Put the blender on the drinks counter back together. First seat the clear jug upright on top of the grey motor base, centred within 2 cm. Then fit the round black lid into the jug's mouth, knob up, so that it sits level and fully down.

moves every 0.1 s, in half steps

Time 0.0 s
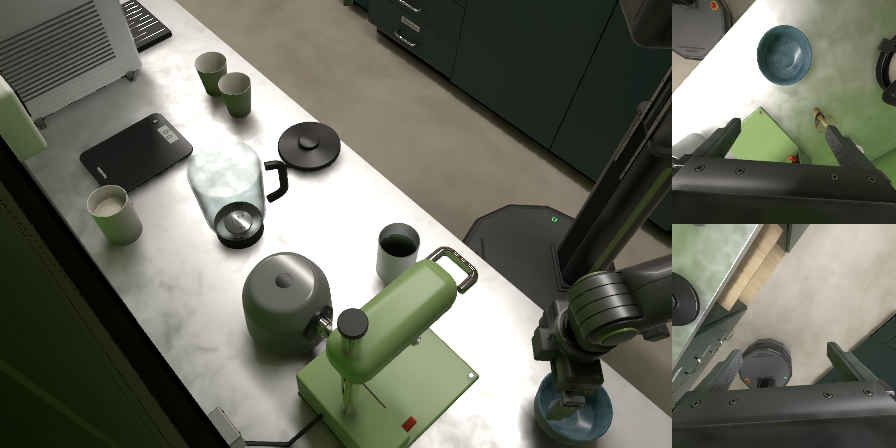C557 R505702547500600500506500600110e574672552 L574703318500600500494500400110e639616334

R504498503 L505496503500500500460
L503496505498504500460
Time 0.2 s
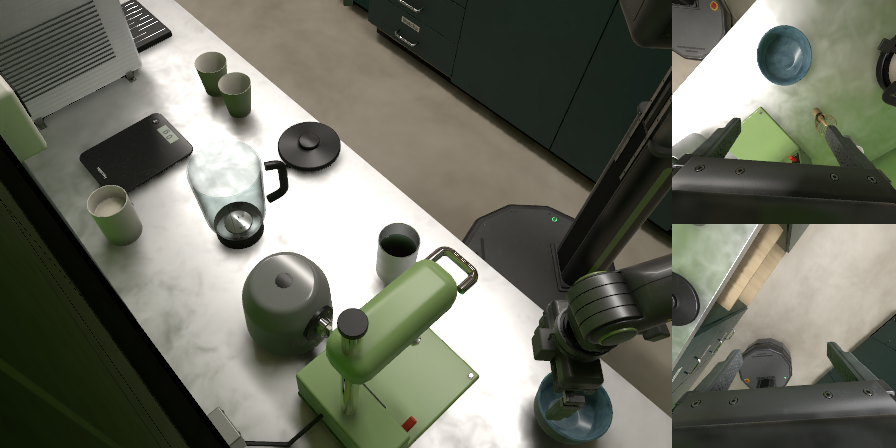C557 R506702547500600500506500600110e574672552 L574703318500600500493500400110e639616334

L502498509494512501460
L503500517490522500500
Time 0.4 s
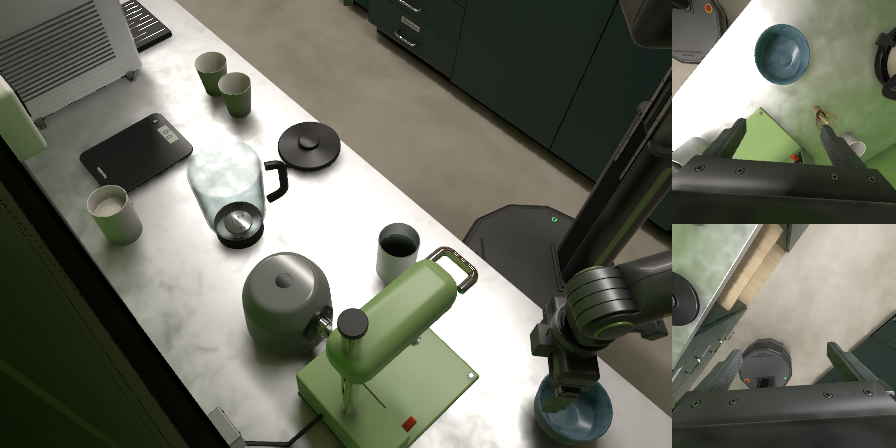C557 R506702547500600500506500600110e574672552 L573703319500600497487497401089e639616334

L507502524488530500460
L511504529485532501461
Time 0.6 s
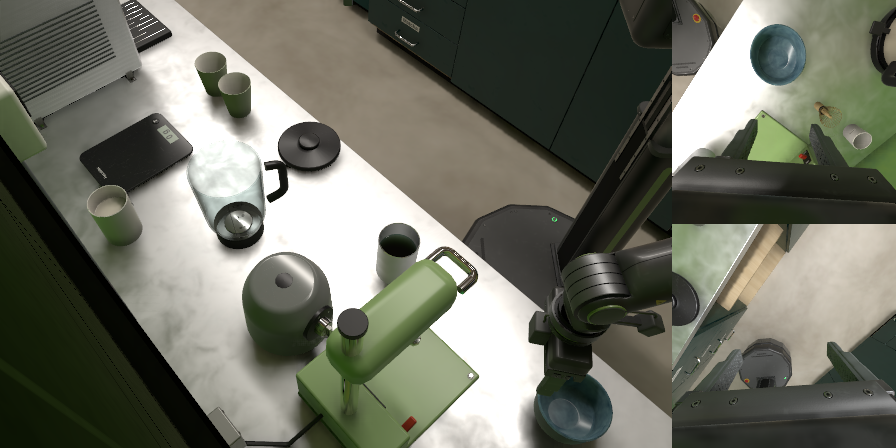C557 R505702547500600500506500600110e574672552 L574704321500600492475492403060e639614334

L516506534483532503500
L515506540485534503500
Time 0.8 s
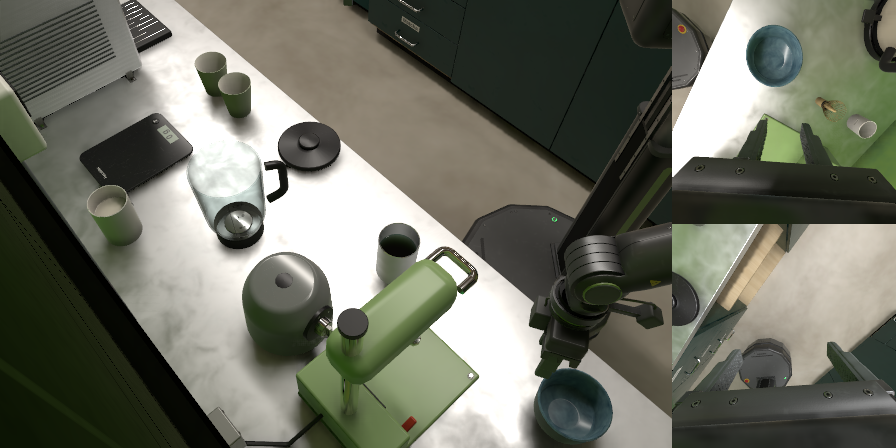C557 R506702547500600500506500600110e574672552 L575705325497599486463486408043e638610334

L514506544485534501500
L511508547485532501500
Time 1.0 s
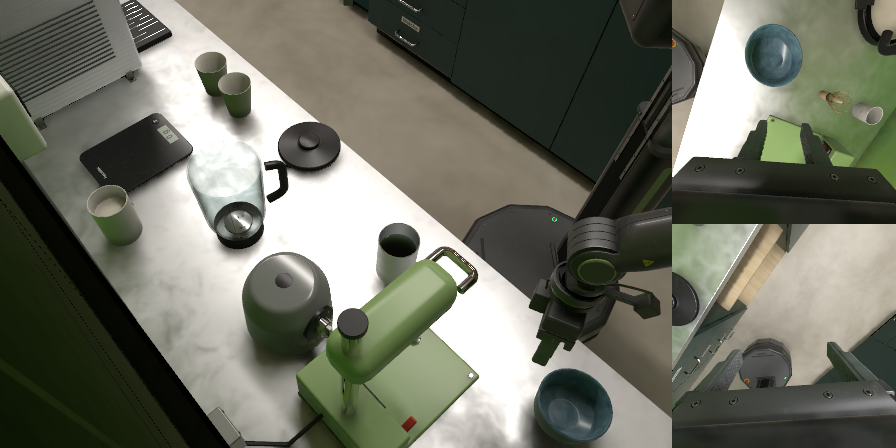C557 R505702547500600500506500600110e574672552 L576706330494598481451480415043e637608335

L506508552485532503500
L501508555485532503500
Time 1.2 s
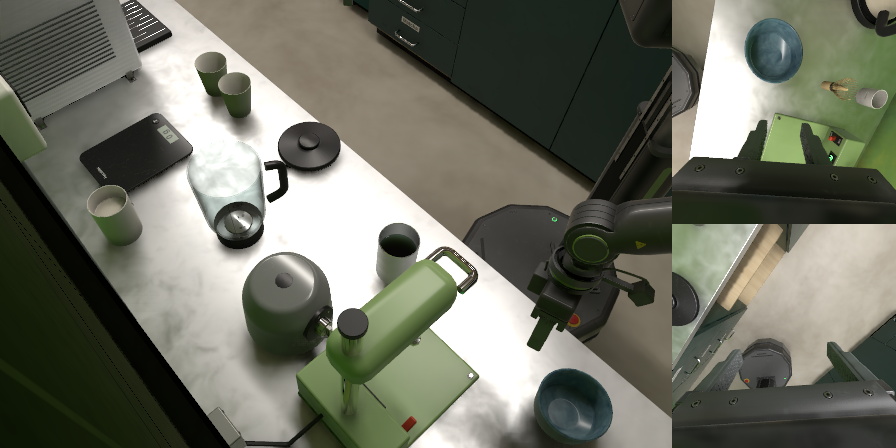C557 R505702547500600500506500600110e574672552 L576708336491597476441475423043e640612334

L495508556485534501500
L486508558484534501500
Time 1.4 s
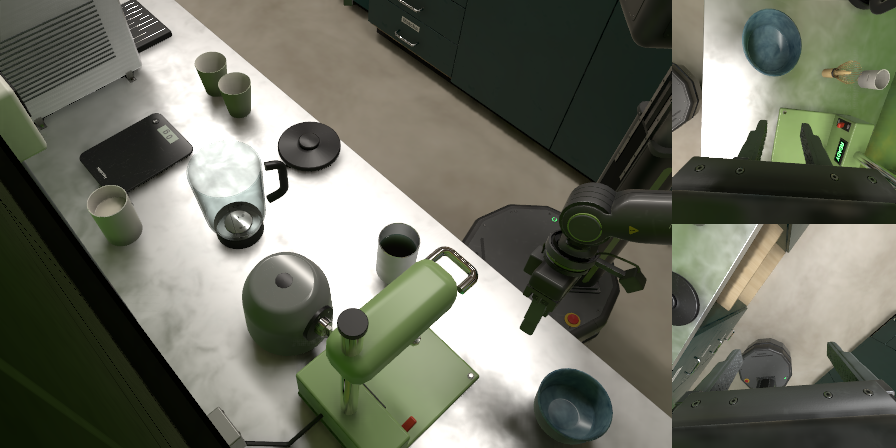C557 R506702547500600500506500600110e574672552 L575709342487595472432471433043e644623334

L479508563484532501500
R502500502 L473508566484532501500
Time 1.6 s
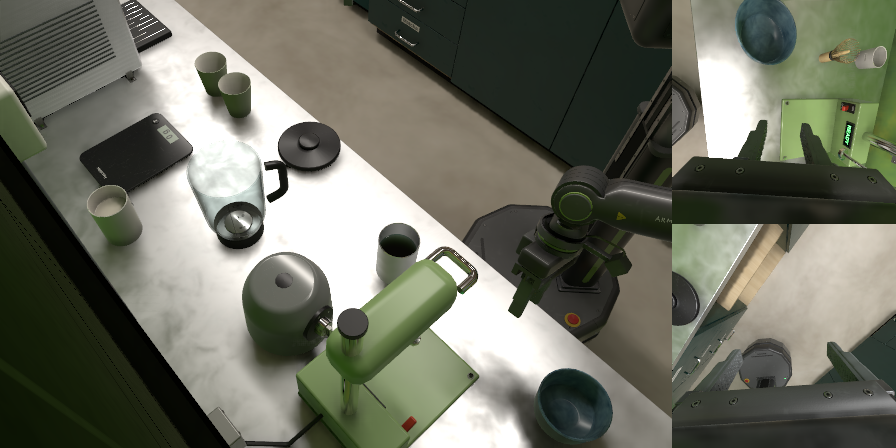C557 R506702547500600500506500600110e574672552 L572710349483593468424466444043e647639336

L469508565484534499500
L464510566484534499500
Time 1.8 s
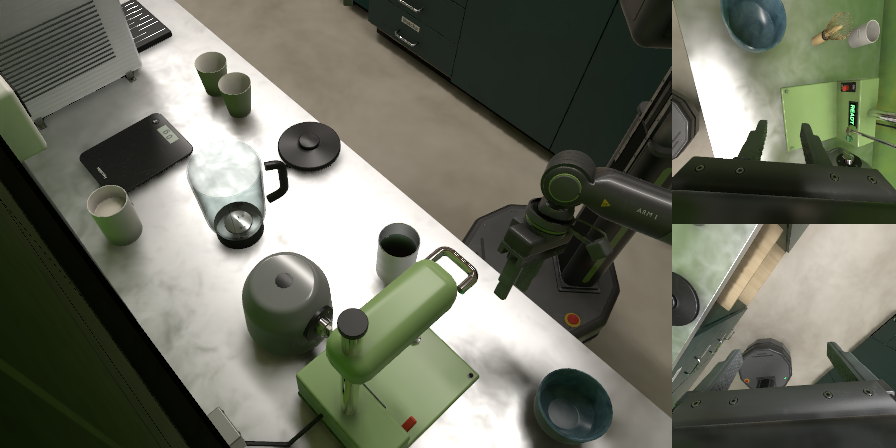C557 R505702547500600500506500600110e574672552 L568711357478591465417464457043e646657342

L460510568484532499500
L456508569484532497500
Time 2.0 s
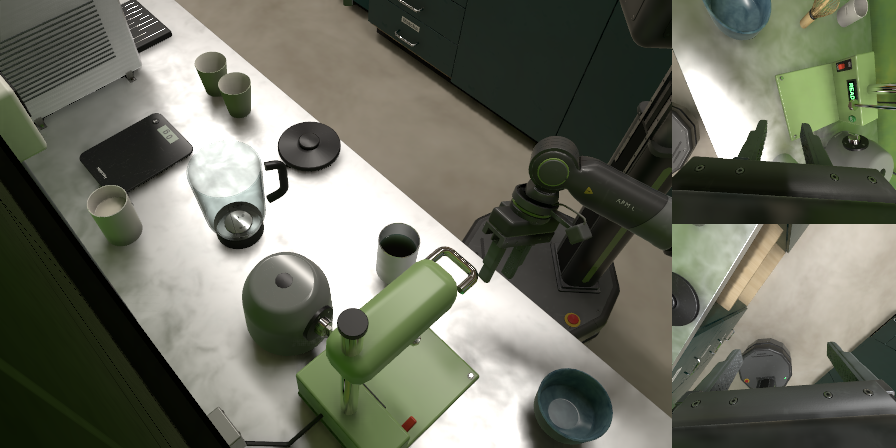C557 R505702547500600500506500600110e574672552 L563712364474589462413462470043e644673352

L450508570484532497500
L446508569484532499500
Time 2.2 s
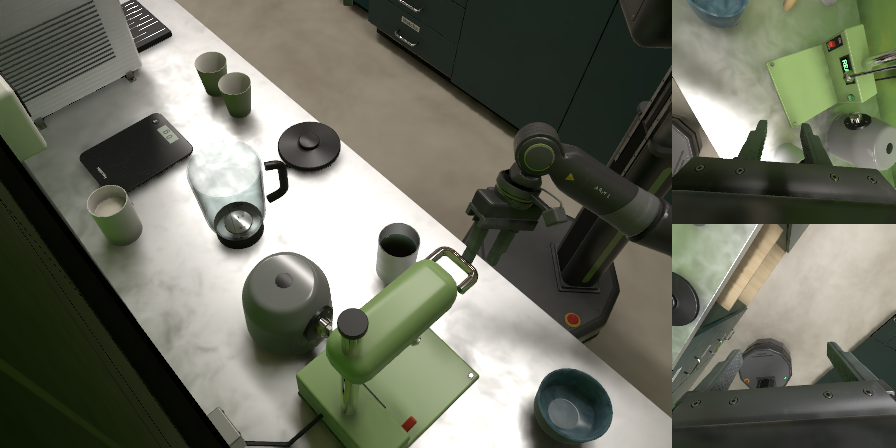C557 R505702547500600500506500600110e574672552 L557713372470587461409462483043e639687365

L444506568482532498500
L440506568482532496500
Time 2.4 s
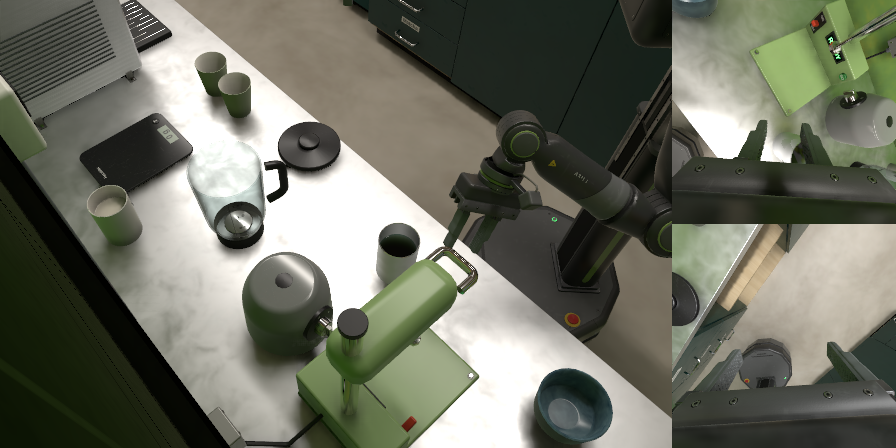C557 R505702547500600500506500600110e574672552 L550714379466585459408462497043e634696379

L435506569482534496500
L433506568482534496500
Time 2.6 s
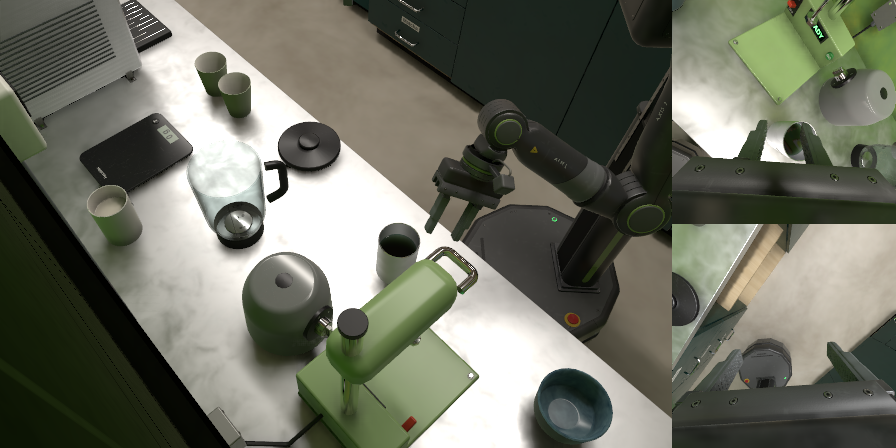C557 R505702547500600500506500600110e574672552 L542715387462583458408464511043e628702393

L430506568482532496500
L428506565482532496500
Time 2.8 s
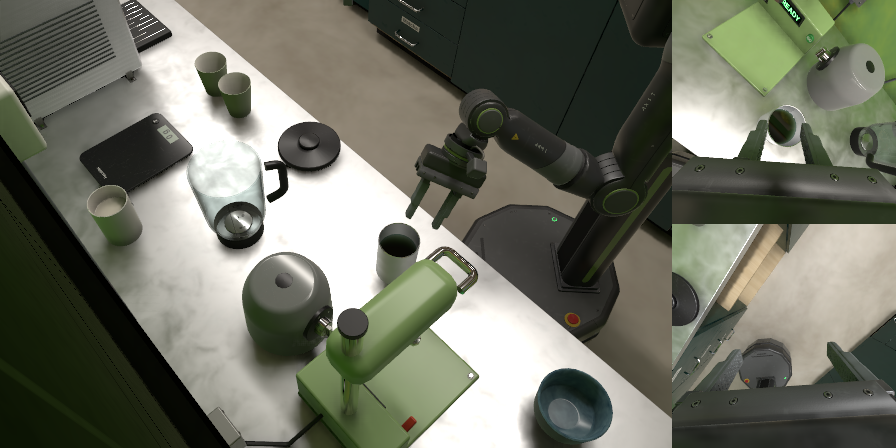C557 R505702547500600500506500600110e574672552 L534716395459580457409467525043e623704405

L426504565482534496500
L424504564484534497500
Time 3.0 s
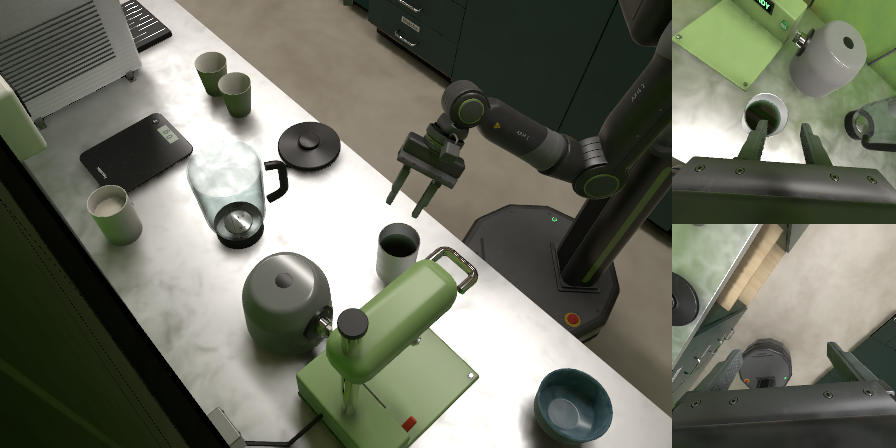C557 R505702547500600500506500600110e575672552 L525717402454578458413470539043e618705415

L422504562484532497500
L423506560482532496500
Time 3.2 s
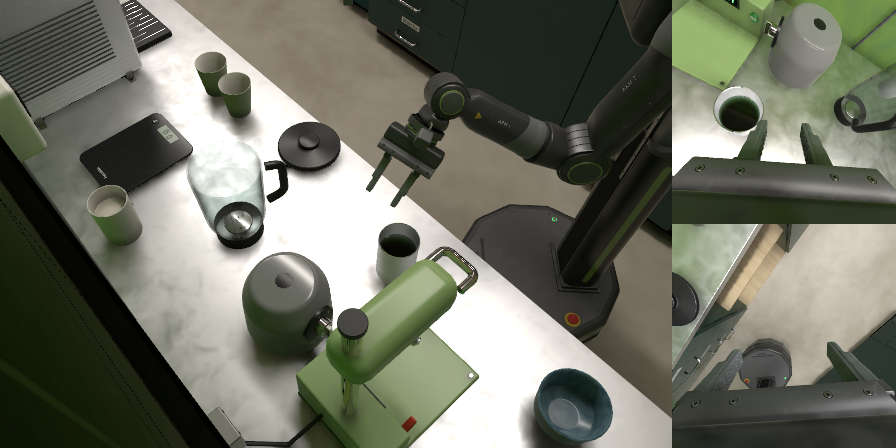C557 R505702547500600500506500600110e575672552 L516717409451576458418475551043e613704422

L423506558482532496500
L422504556484532497500
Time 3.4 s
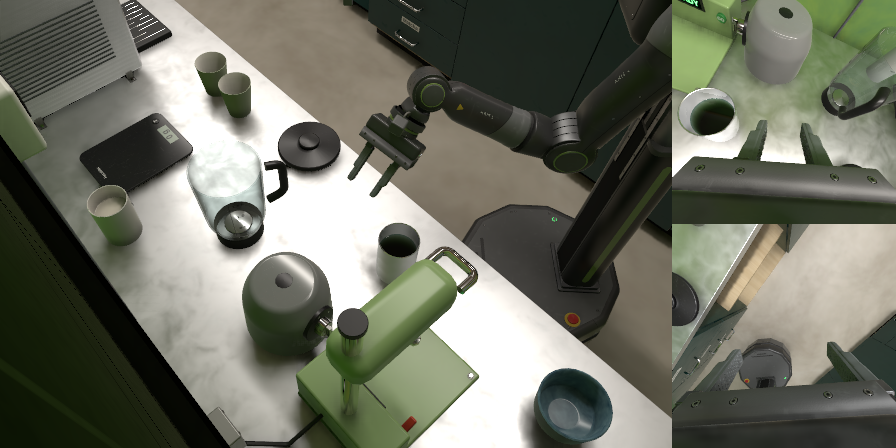C557 R505702548500600500506500600110e575672552 L508718416447574460425480563043e607702427

L422504552484532497500
L423506548484532497500
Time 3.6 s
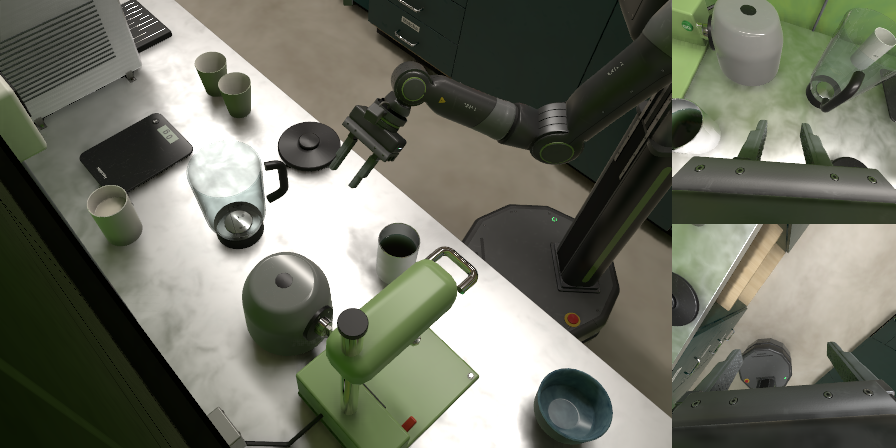C557 R505702548500600500506500600110e575672552 L498719422443573462433486573043e601699431

L426508544484532497500
L429508537484532497500
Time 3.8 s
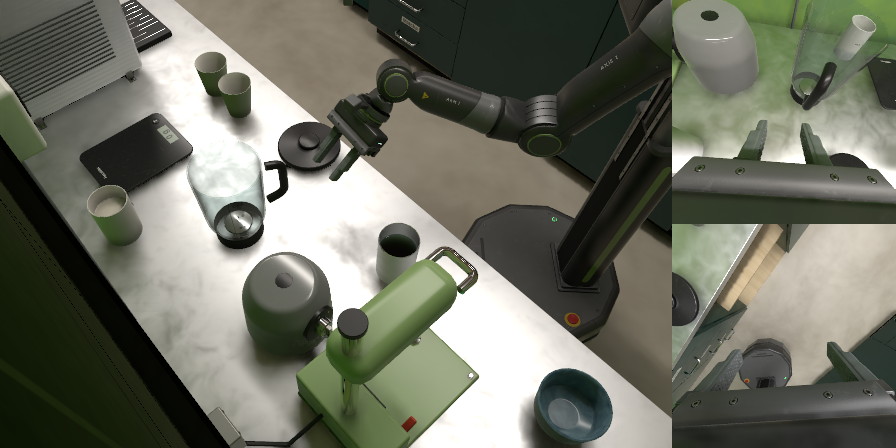C557 R505702548500600500506500600110e575672552 L490720427440571464442492581043e596696433

L437506528486532497500
L452506517488528498500
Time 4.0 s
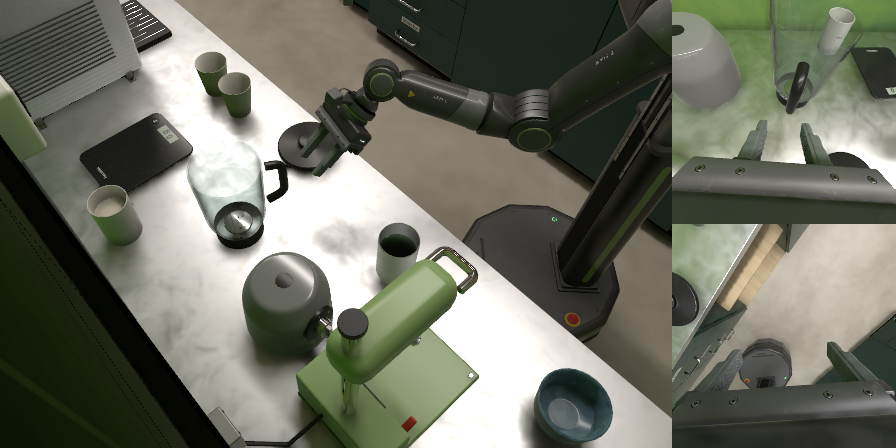C557 R505702548500600500506500600110e575672552 L483721431436570468452497588043e591693433

L471506504492520498500
L488502498496512499500
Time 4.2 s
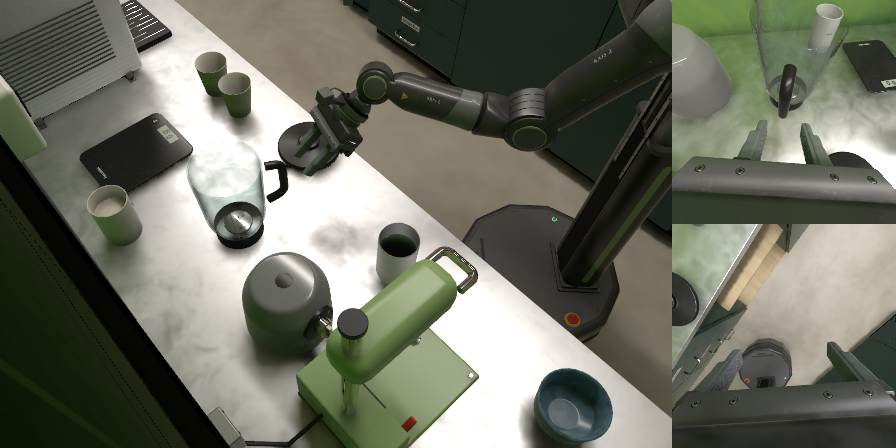C557 R505702548500600500506500600110e575672552 L480722431435570470458500591043e588692432

hold
L502498498
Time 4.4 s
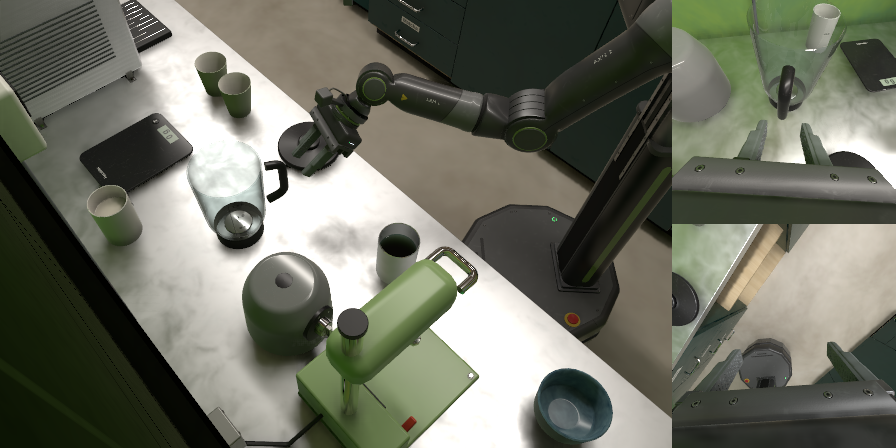C557 R506702547500600500506500600110e575672552 L480722431435570471459500591043e588691432

hold
hold
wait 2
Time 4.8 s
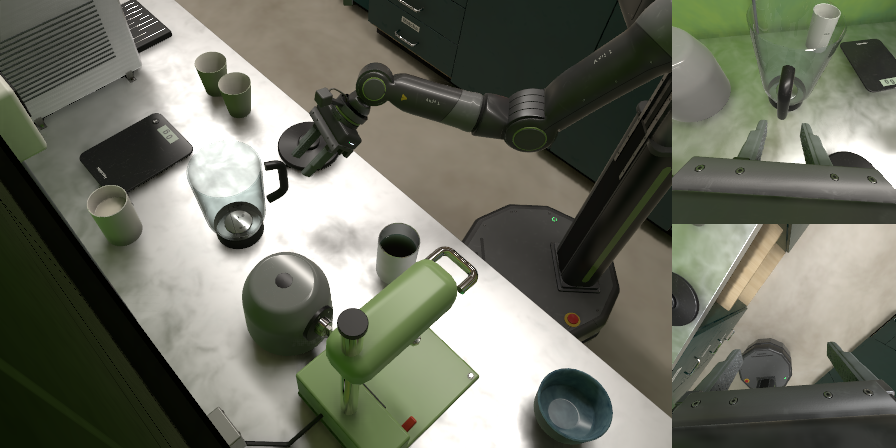C557 R505702548500600500506500600110e575672552 L480722431435570471459500591043e588691432

L505498497
hold
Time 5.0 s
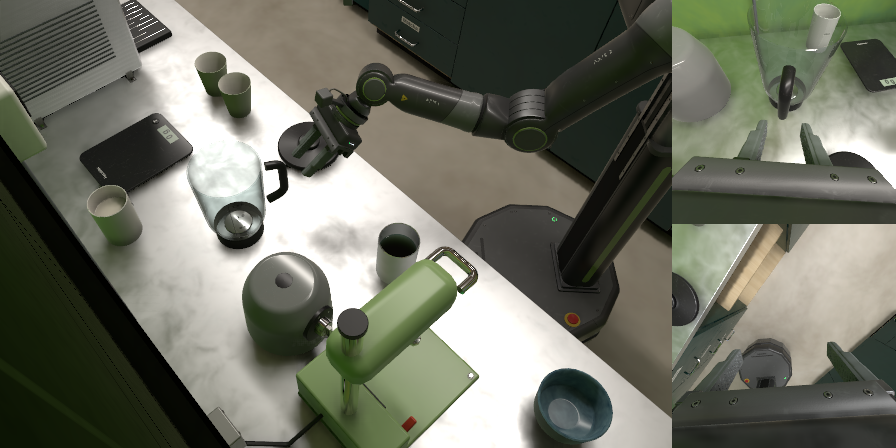C557 R505702548500600500506500600110e575672552 L480722431435570471459500591043e588692432

L504498499
hold
hold
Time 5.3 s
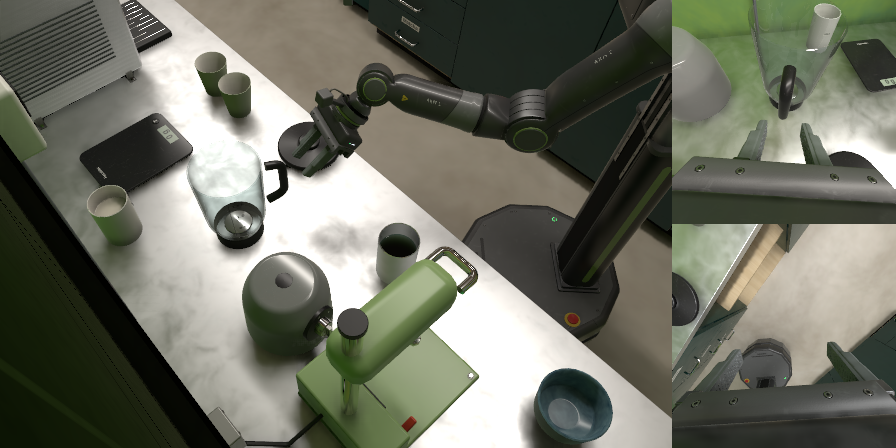C557 R505702548500600500506500600110e575672552 L480722431435570471459500591043e588692432

L487506491500502502500
L471514484
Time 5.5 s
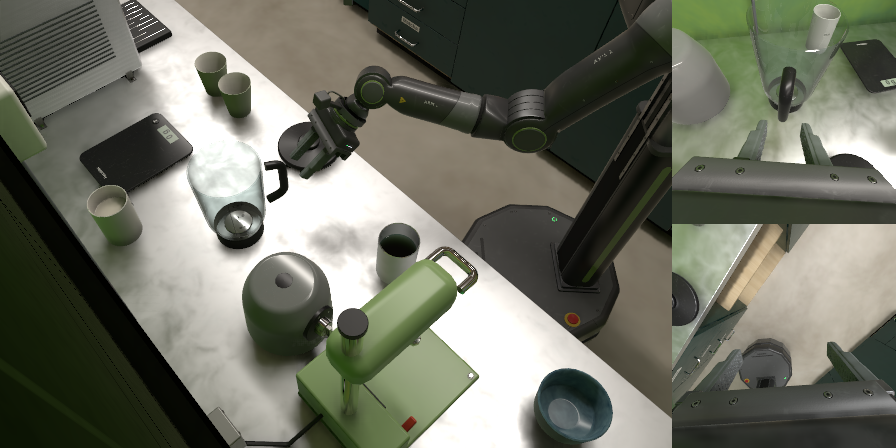C557 R506702548500600500506500600110e575672552 L478723430434569471460500592043e587691431

L459522480500502500500
L456526477
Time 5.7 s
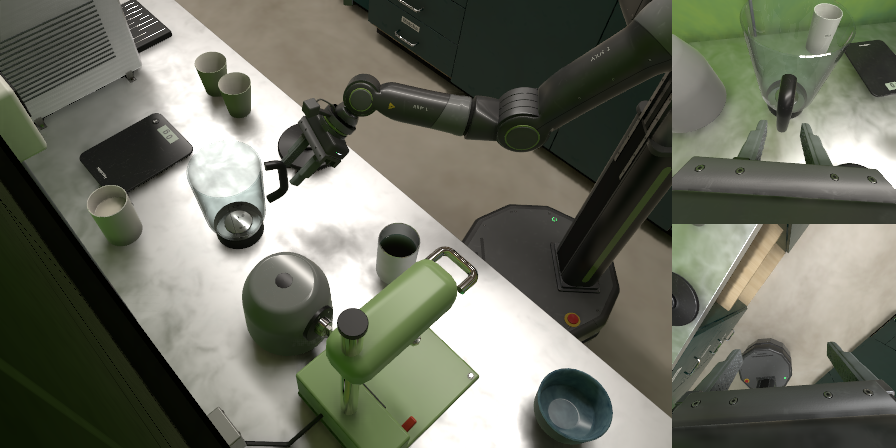C557 R505702548500600500506500600110e575672552 L473726427434569471460500592043e583688429

L457522479
L465516483
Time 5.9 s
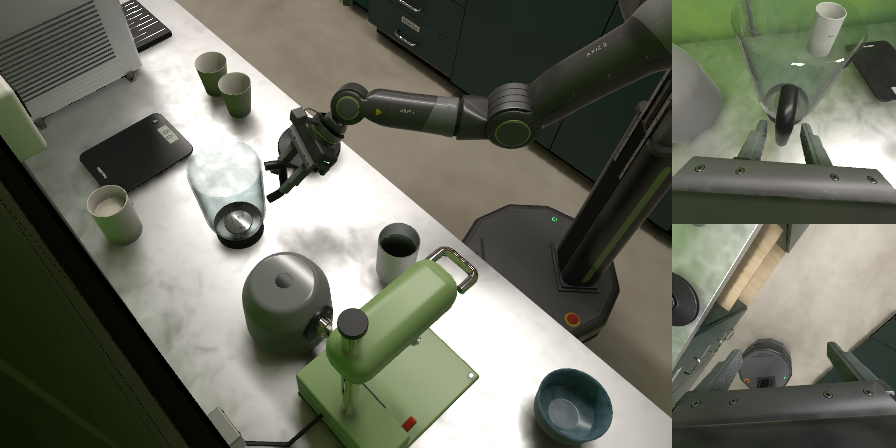C557 R505702547500600500506500600110e575672552 L467729425434569471460500592043e577684428

L476510487
L486506489
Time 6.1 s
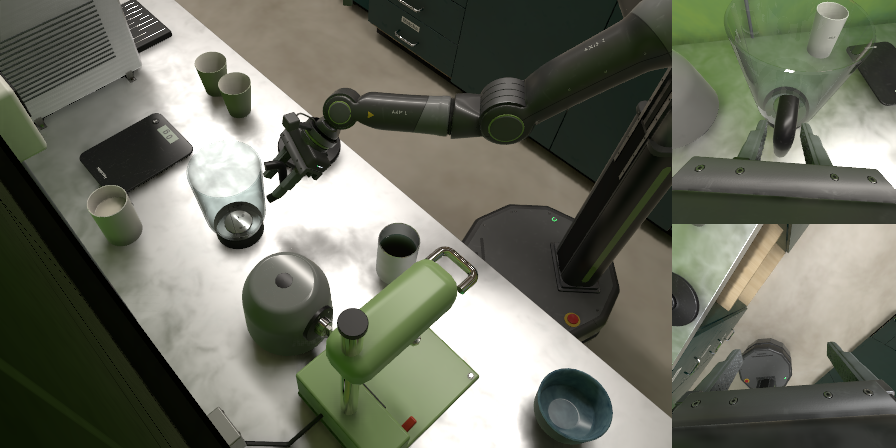C557 R505702548500600500506500600110e575672552 L465730424434569471460500592043e574681427

L493500495
hold
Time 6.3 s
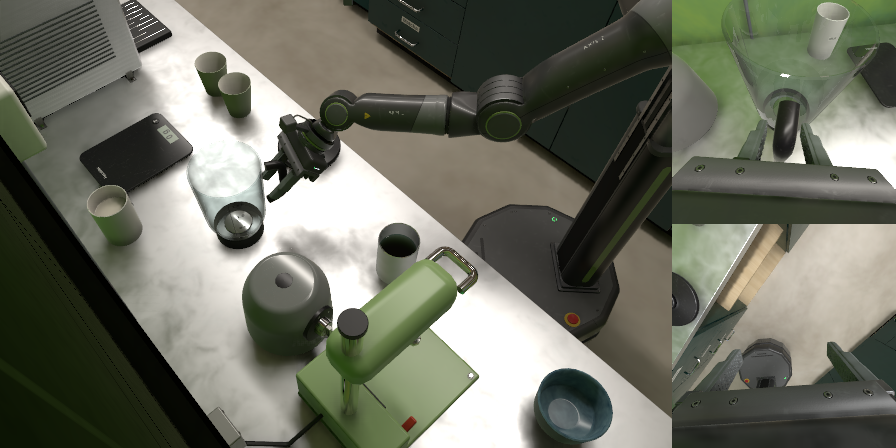C557 R505702547500600500506500600110e575672552 L463730423434569471460500592043e572679427

hold
L506498499500500500460
L506498499500500500460
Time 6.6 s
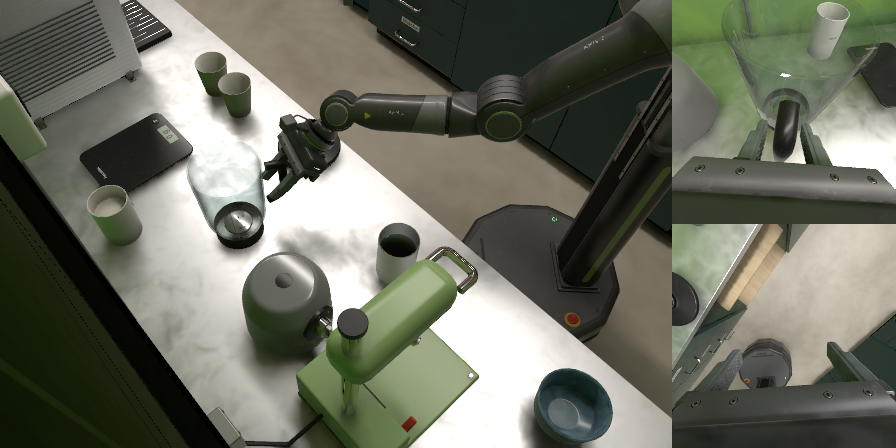C557 R505702548500600500506500600110e575672552 L464730423434569471460500592043e572679427

L504498499500500500460
hold
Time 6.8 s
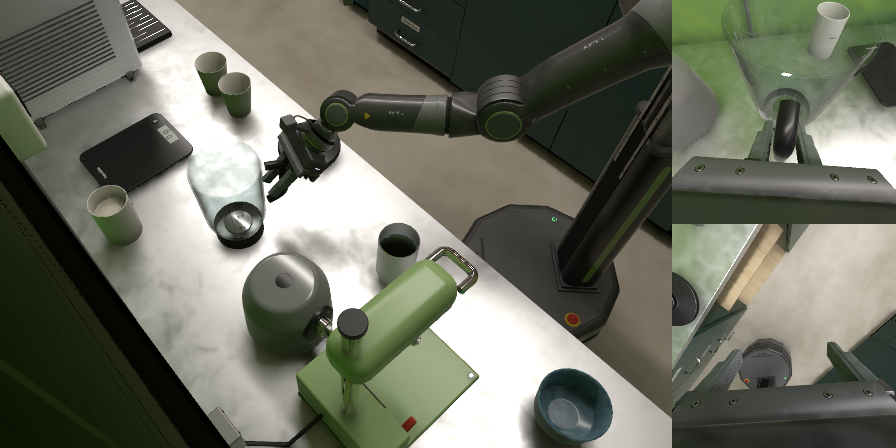C557 R505702548500600500506500600110e575672552 L464731423434569471460500592020e572679427

L504496501500500500473
hold
hold
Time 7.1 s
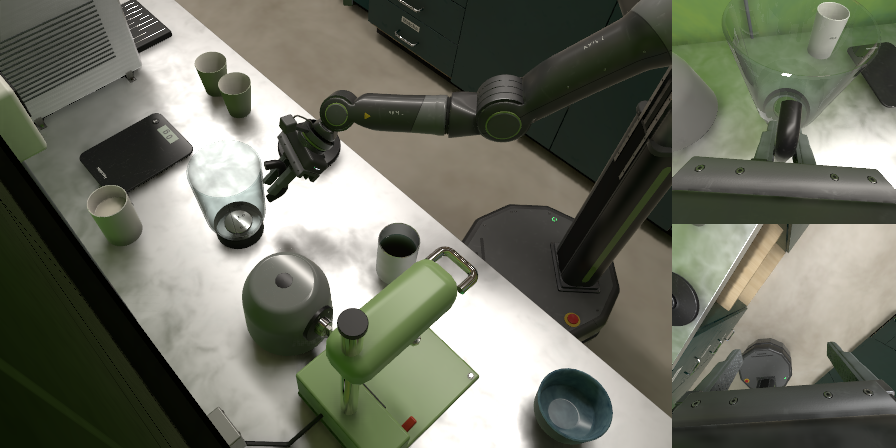C557 R505702547500600500506500600110e575672552 L464731423434569471460500592018e572679427

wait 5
L506494501
hold
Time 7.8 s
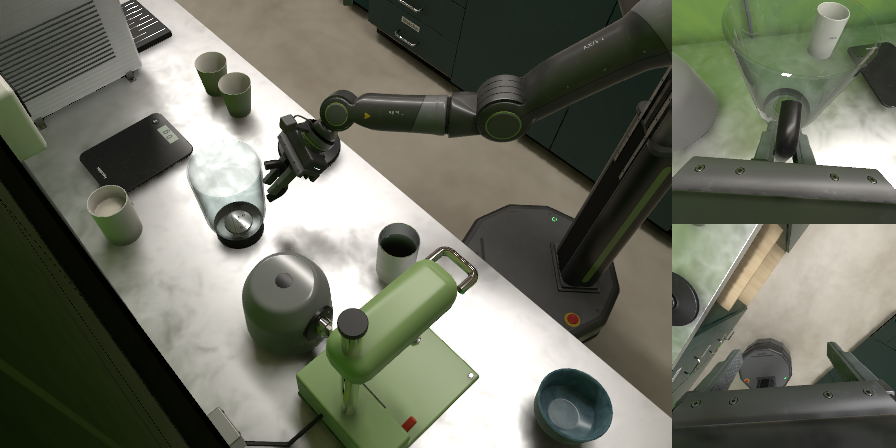C557 R505702547500600500506500600110e575672552 L464731423434569471460500592018e572679427

L506494501
hold
hold
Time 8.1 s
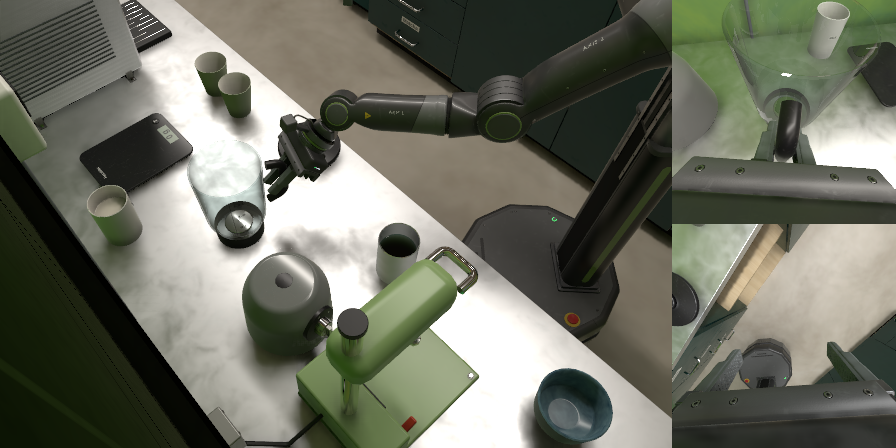C557 R505702547500600500506500600110e575672552 L464730424434569471460500592018e572679427

L506478499
L506458499
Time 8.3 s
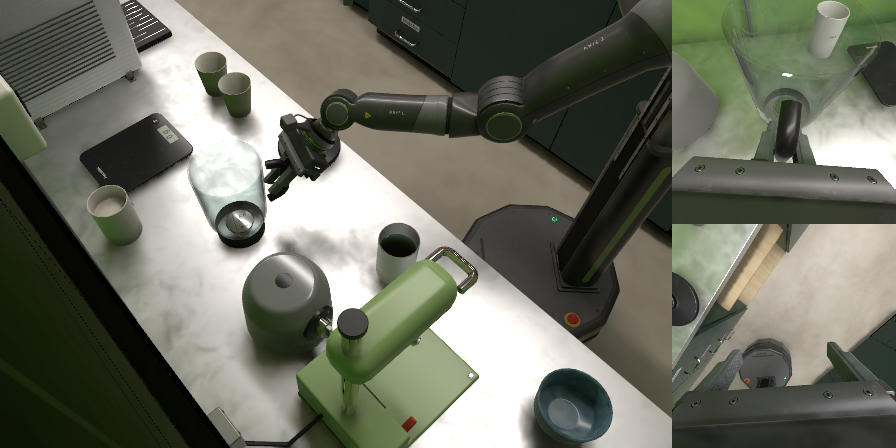C557 R505702547500600500506500600110e575673552 L464730424435570471460500592018e573680427

L505434495499500504500
L508418489
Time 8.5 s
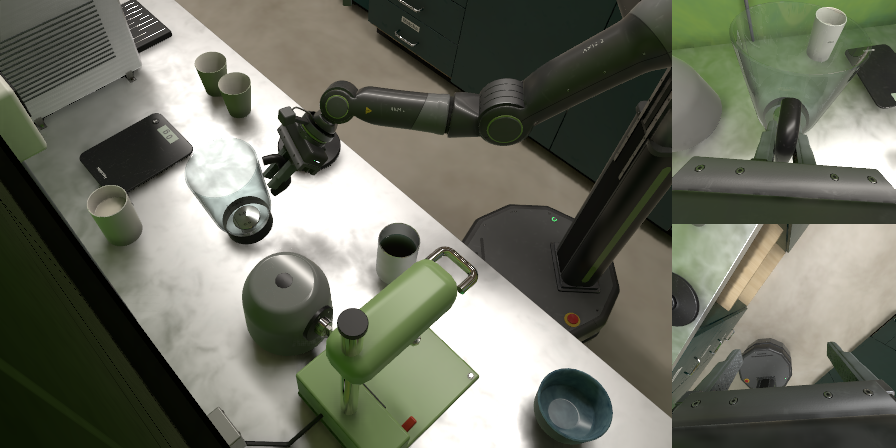C557 R505702547500600500506500600110e575673552 L465724423435571472460500592018e574681426

L512404482
L517394475
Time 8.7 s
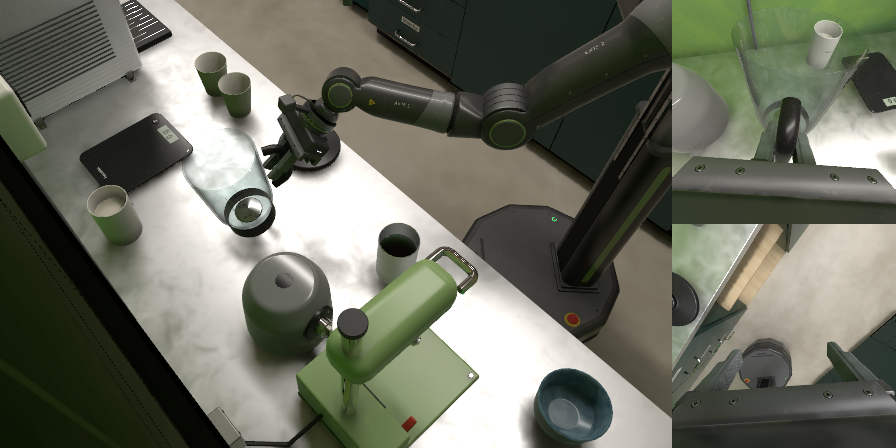C557 R505702547500600500506500600110e575673552 L466715422435571472460500592018e574681424

L523398466
L527406458
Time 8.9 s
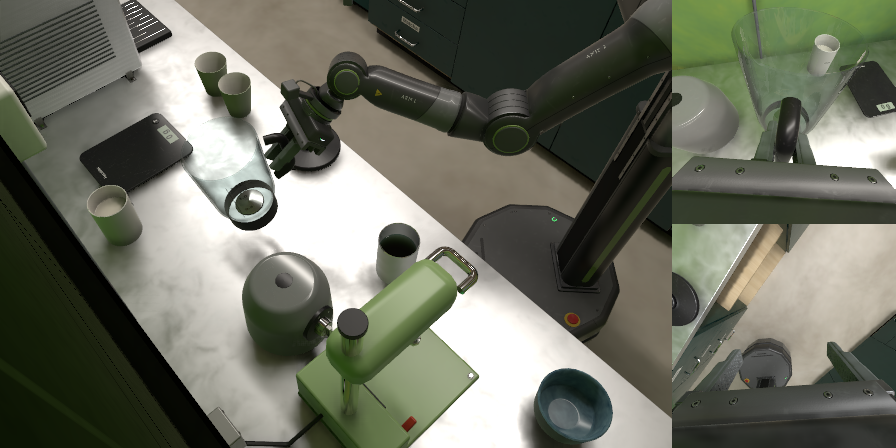C557 R505702547500600500506500600110e575673552 L468704418435571472461500592018e575682421

L531414449
L531422445499498506500
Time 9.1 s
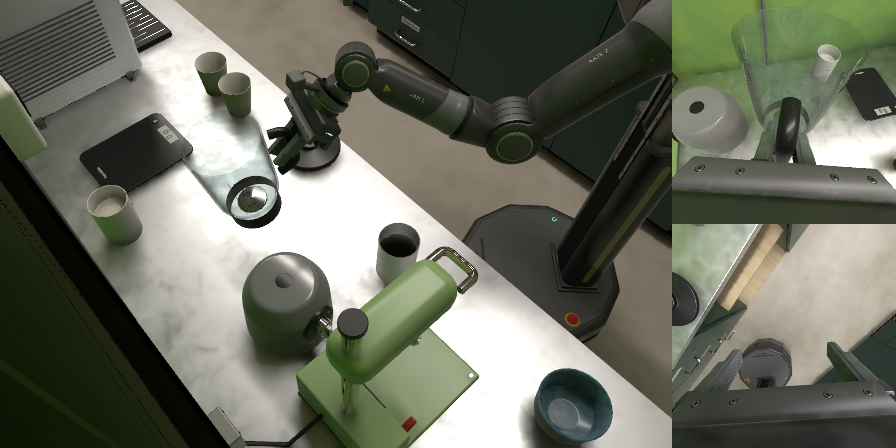C557 R505702547500600500506500600110e575673552 L471695413435571472461500592018e575682416

L530440451497496505500
L524458462
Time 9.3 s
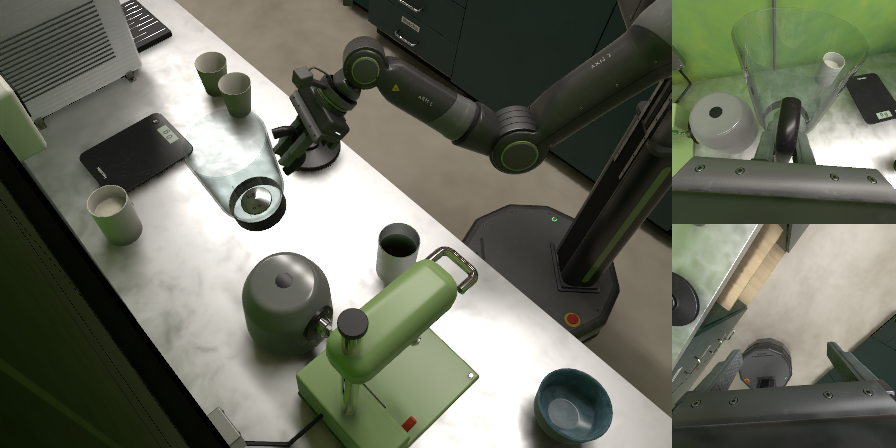C557 R505702547500600500506500600110e575673552 L474689407436571471460500591018e576682411

L514476480
hold
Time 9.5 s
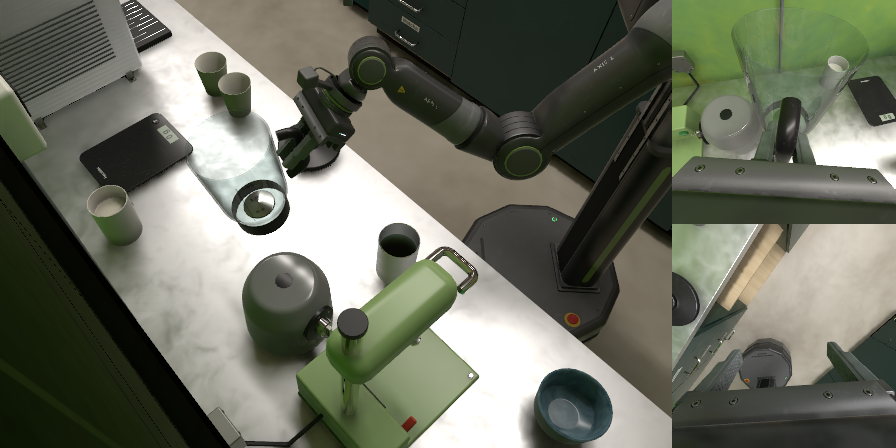C557 R505702547500600500506500600110e575673552 L476687405435570471459500591018e576682409

hold
hold
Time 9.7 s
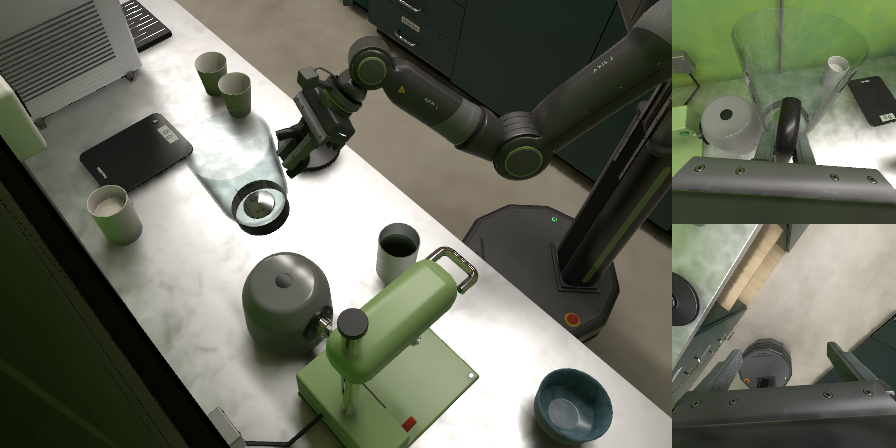C557 R505702547500600500506500600110e575672552 L476687405435570471459501591018e576682409

hold
L504492501499500506500
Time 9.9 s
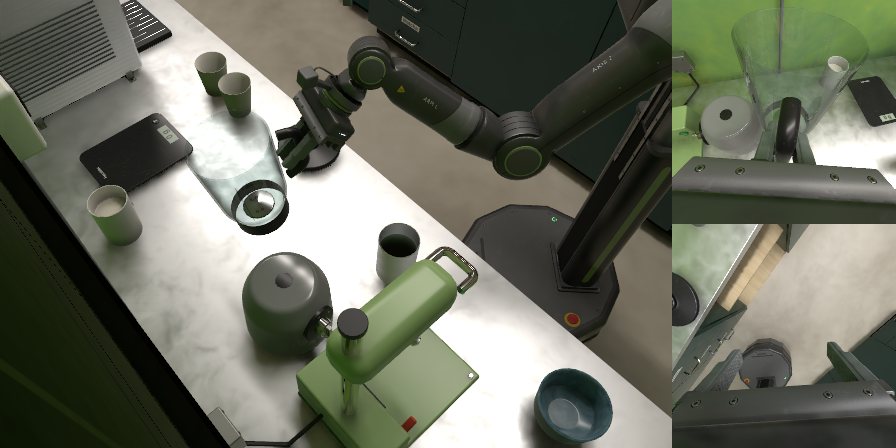C557 R505702547500600500506500600110e575673552 L475687405435570471459501591018e576682409

L508486491498500508500
L514476478496498511500
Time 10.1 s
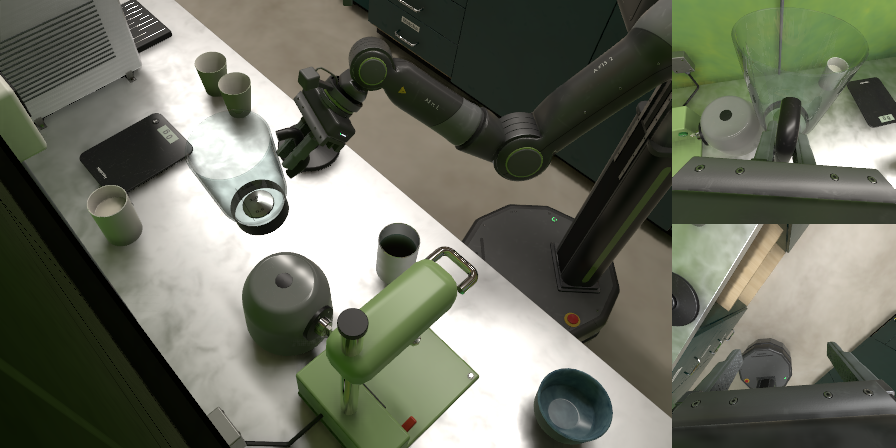C557 R505702547500600500506500600110e575673552 L476687404434570471459500591018e577682408

L523466458493496513500
L533462437491496515500
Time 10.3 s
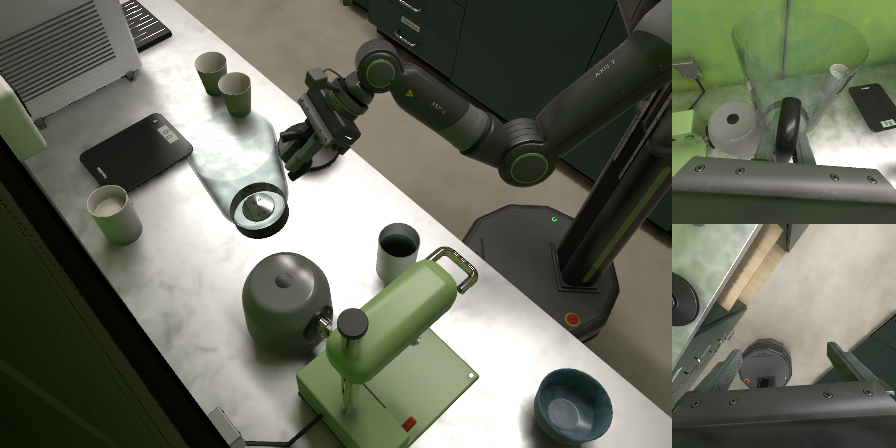C557 R505702547500600500506500600110e575673552 L478684400432566469458500591018e579683404

L540466424491494516500
L544478421493492513500
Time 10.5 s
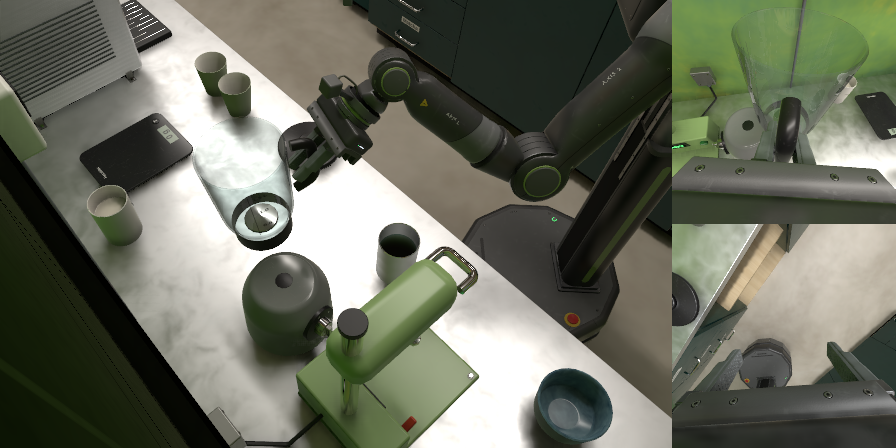C557 R505702547500600500506500600110e575673552 L482681391430562465456501590018e583684397

L545490425496492509500
L541502435497492505500
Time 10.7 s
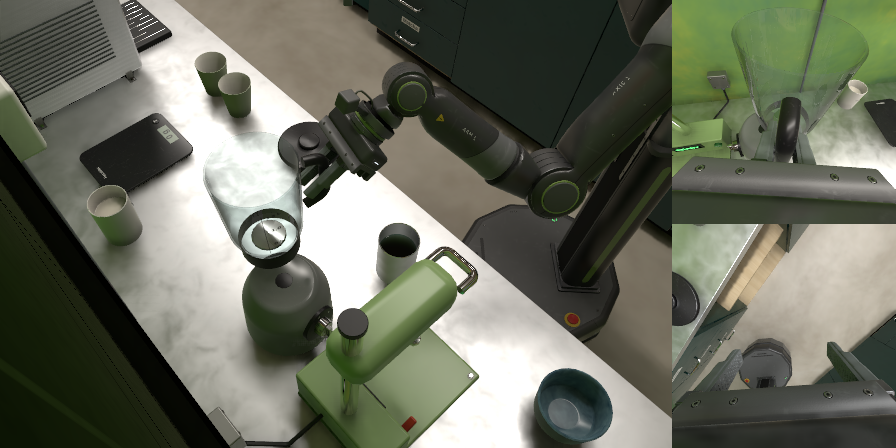C557 R505702547500600500506500600110e575673552 L486680382429560463454500589018e587684389

L535508448499492504500
L525508464499494504500
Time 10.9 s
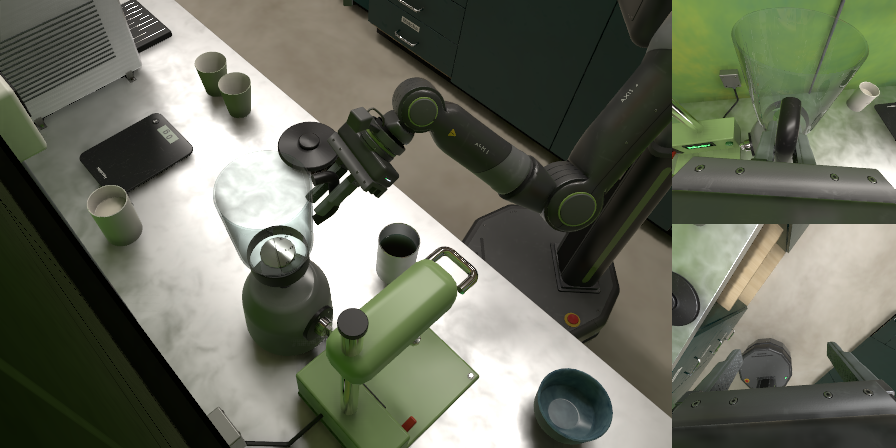C557 R505702547500600500506500600110e575672552 L490682376430560461451500587018e591684383

L516504481497496505500
L509498496
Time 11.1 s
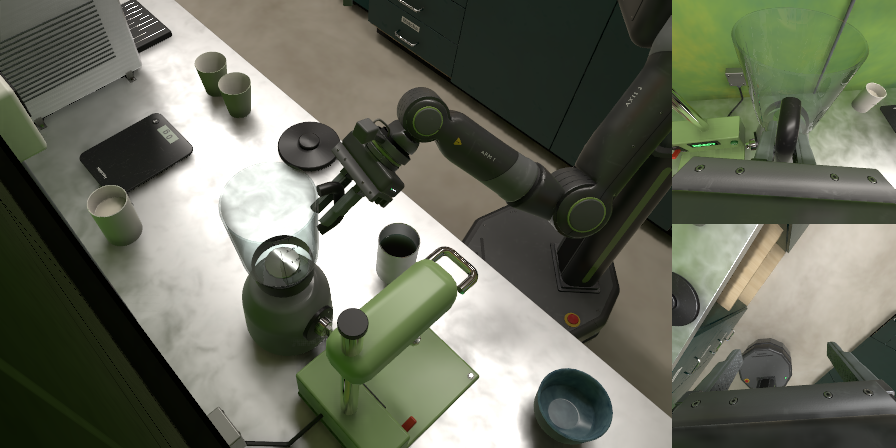C557 R505702547500600500506500600110e575672552 L491683373431560460450500586018e594684381

hold
hold
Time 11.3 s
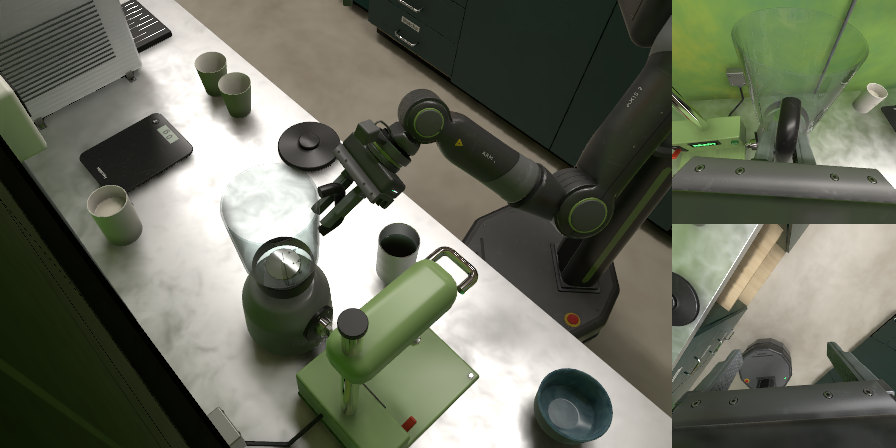C557 R505702547500600500506500600110e575672552 L492684373431560460450500586018e594684381

L504492503
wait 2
L503492505
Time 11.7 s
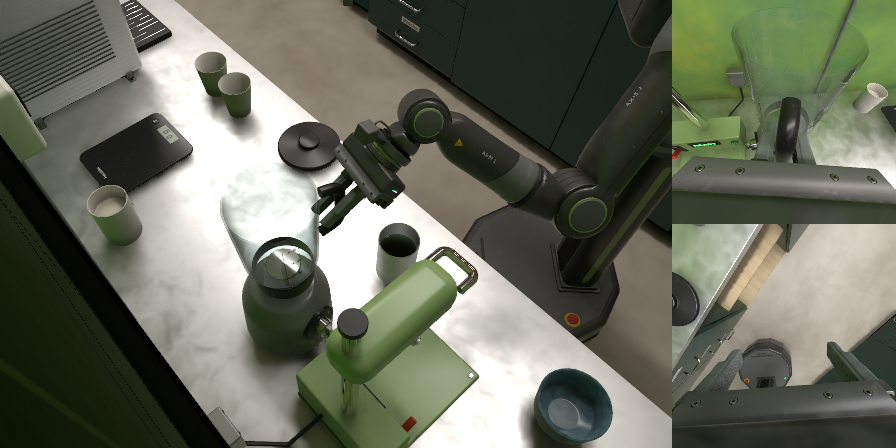C557 R505702547500600500506500600110e575672552 L491684373431560460450500586018e594684381

hold
hold
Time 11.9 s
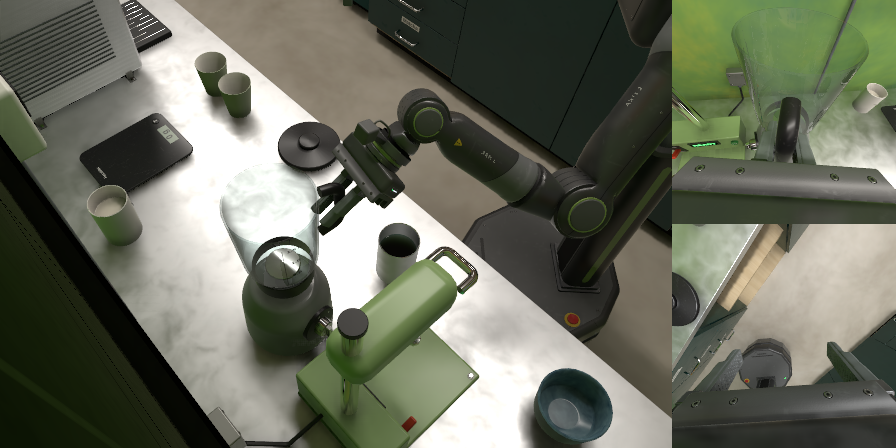C557 R505702547500600500506500600110e575672552 L491684373431560460450500586018e594684381

L504492503
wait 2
L504496503496500507500
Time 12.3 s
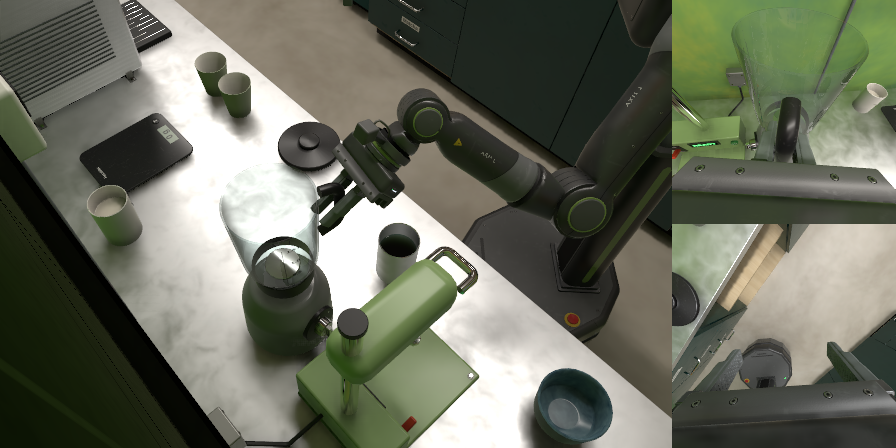C557 R505702547500600500506500600110e575672552 L491684373430559460450500586018e594684381

L502504502
L504512503497500505500
